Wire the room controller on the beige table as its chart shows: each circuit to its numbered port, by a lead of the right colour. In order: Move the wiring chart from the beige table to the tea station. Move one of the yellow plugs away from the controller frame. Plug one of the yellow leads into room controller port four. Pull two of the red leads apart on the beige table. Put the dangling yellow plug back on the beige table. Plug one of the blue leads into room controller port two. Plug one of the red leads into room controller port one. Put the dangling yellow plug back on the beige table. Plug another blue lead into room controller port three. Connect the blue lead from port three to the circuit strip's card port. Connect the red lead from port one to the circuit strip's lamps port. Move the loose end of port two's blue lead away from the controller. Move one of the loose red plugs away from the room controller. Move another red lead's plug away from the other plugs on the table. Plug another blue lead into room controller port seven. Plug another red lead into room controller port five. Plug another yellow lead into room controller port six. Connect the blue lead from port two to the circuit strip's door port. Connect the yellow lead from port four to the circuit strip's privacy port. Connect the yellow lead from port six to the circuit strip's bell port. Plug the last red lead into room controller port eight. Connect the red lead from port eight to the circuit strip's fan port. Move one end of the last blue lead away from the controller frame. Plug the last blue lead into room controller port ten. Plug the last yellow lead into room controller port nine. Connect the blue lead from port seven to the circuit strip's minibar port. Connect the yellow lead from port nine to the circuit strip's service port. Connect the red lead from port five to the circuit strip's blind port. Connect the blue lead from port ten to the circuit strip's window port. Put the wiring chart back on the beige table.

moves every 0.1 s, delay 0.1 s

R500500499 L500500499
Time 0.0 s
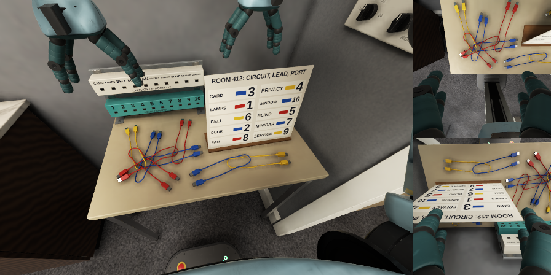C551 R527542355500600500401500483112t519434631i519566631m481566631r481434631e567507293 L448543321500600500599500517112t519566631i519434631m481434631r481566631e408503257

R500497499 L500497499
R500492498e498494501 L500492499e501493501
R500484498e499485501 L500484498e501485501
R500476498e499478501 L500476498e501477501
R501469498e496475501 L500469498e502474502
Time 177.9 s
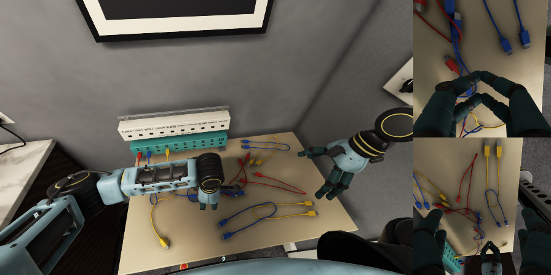C551 R581608300474596500498500400112t518434631i519566631m481566631r481434631e622538231 L497642295499600500481500402000t519504630i519494631m481494627r481505627e422590279

L446498529500540502500t500500499i500503498m500492502r500508502
L445499530501539501500m500493502
L445501530501539501500m500495502r500505502
L444502530501539501500t500502501i500498501m500497503r500503503
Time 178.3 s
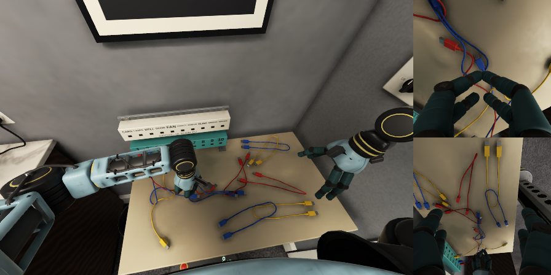C551 R581608300474596500498500400112t518434631i519566631m481566631r481434631e622538231 L478642306499600501438500421000t519506630i519493631m481487629r481511629e408582277

L445504530501539502500
L445506530502538501500m500501501r500499501
L446507530502538501500t500499500i500501500m500503500r500497500
L447507531502536501500m500504500r500496500e480485490
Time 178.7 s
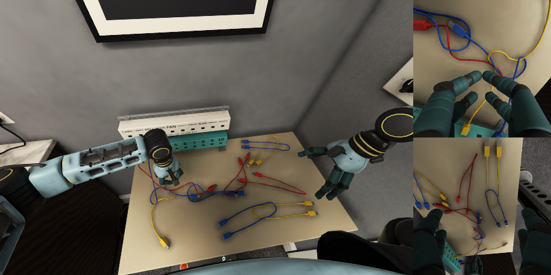C551 R581608300474596500498500400112t518434631i519566631m481566631r481434631e622538231 L460644317499600503410500457000t519508631i519492632m481487631r481512631e398577272

L456508533501529501500t500503500i500500499m500504500r500496500
L466509535501521501500t500503500m500504500r500496500
L480509532m500504500r500495500
L489508525501505500500t500502500i500499500m500504500
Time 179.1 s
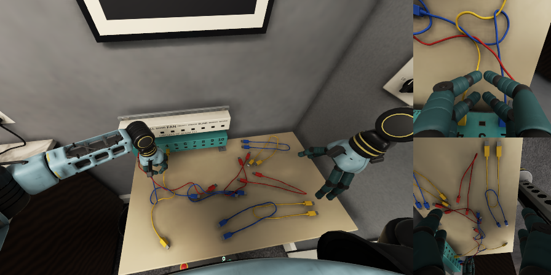C551 R581608300474597500498500400112t518434631i519566631m481566631r481434631e623538231 L447647329499600503401500484002t519510631i519492631m481491631r481507631e397574272

L496505515m500504500
Lt500492496i500513493m500514493r500486492
Lt500497500i500504500m500504499r500498499
Lt500498501m500503500r500499500
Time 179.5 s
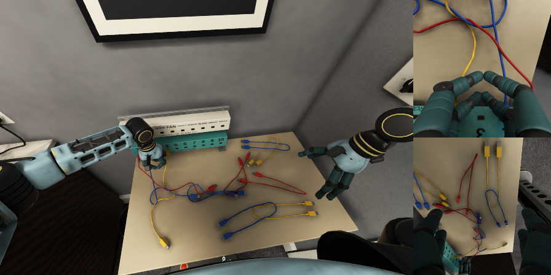C551 R581608300474597500498500400112t518434631i519566631m481566631r481434631e622538230 L446649333499600504401500485000t519508630i519496629m481493631r481505631e399575273

hold
Lt500496501
Lt500496498i500507497m500509496r500491496
L500500499t500485492i500523487m500524486r500475486
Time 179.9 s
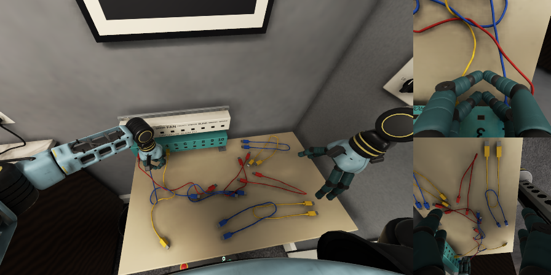C551 R581608300474597500498500400112t518434631i519566631m481566631r481434631e622538230 L446649333499600504401500485000t519507631i519494631m481494632r481507632e399575273

L501500499t500490495i500517492m500517491r500482491
Lt500498499i500505498m500506497r500494497
Lr500495497
Lt500498499i500504498m500505497
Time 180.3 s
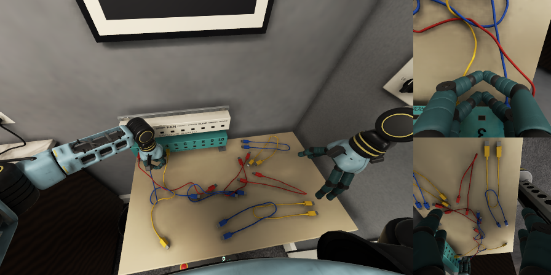C551 R581608300474597500498500400112t518434631i519566631m481566631r481434631e622538230 L446649333499600504401500485000t519508631i519495631m481494631r481506631e399575274

L499499499
Lt500498499
Lt500499499i500502498m500503498r500497498
Lt500506500i500494500m500495500r500506500
Lt500513500i500485500m500486500r500515500
Lt500514500i500483500m500484500r500516500
Lt500509500
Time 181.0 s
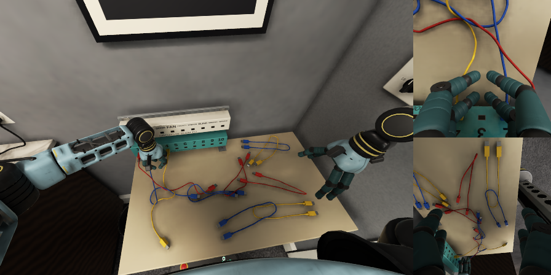C551 R581608300474597500498500400112t518434631i519566631m481566631r481434631e622538230 L446649333499600504401500485019t519519631i519484631m481483631r481517631e399575274

Li500494500m500494500
Lr500502500
hold
L500499499t500499500
L500498499m500501500
L500495496r500499500
